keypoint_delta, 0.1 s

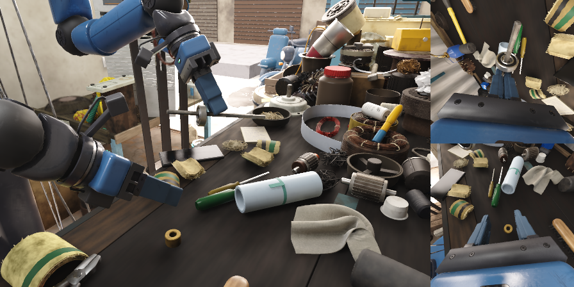R -88 269 397, 64 63 44, 67 -18 -72, 52. L 2 180 538, 44 82 -36, -26 50 83, 6. Camera 362, 0 43 90, 100 1 0

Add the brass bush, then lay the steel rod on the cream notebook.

R514505499488526475466545467 L500500500502496495498502506
